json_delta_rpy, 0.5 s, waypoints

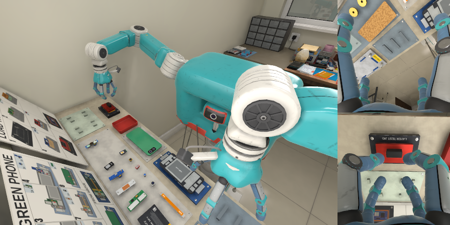R 287 -518 105, 1 -1 -100, 74 67 0, 41, tips 0 -27 123, 27 0 123, 0 27 123, -27 0 123. L 416 167 238, 0 0 -100, 0 -100 0, 126, tips 0 73 123, 73 0 123, 0 -73 123, -73 0 123. Base. Camera 622 195 565, -59 -52 -62, -67 74 2

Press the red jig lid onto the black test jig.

{"right": {"position": {"x": -3.8, "y": 0.6, "z": 35.3}, "rotation": {"roll": 0.0, "pitch": 0.1, "yaw": 0.0}, "grip": 0.33, "thumb": {"thumb_x": 0.0, "thumb_y": -0.5, "thumb_z": 0.0}, "index": {"index_x": 0.3, "index_y": 0.0, "index_z": 0.0}, "middle": {"middle_x": 0.0, "middle_y": 0.1, "middle_z": 0.0}, "ring": {"ring_x": -0.1, "ring_y": 0.0, "ring_z": 0.0}}, "left": {"position": {"x": 0.2, "y": 0.0, "z": 0.0}, "rotation": {"roll": 0.0, "pitch": 0.0, "yaw": -0.2}}, "base": {"forward": -1.0, "left": 0.0, "turn_left": 0.0}}
